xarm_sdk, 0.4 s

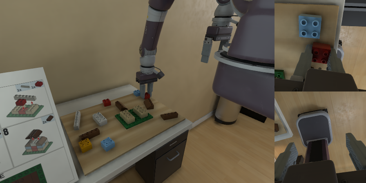R 330 -115 228, 0 0 -100, 0 -100 0, 94. L 508 95 26, 0 0 -100, -5 -100 0, 31. Base. Camera -39 471 379, 77 -45 -45, -51 -86 1
right.set_servo_cartesian([330.5, -115.4, 228.4, 180.0, 0.1, 0.0])
right.set_gripper_position(850)
left.set_servo_cartesian([508.4, 95.5, 26.0, -179.9, 0.1, -2.9])
left.set_gripper_position(277)
base.move(0.0, 0.0, 0.0)

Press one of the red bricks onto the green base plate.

right.set_servo_cartesian([330.4, -115.4, 228.3, 179.9, 0.2, 0.0])
left.set_servo_cartesian([490.9, 114.2, 62.0, -180.1, 0.4, -14.5])
left.set_gripper_position(114)
base.move(-0.1, 0.1, 0.0)
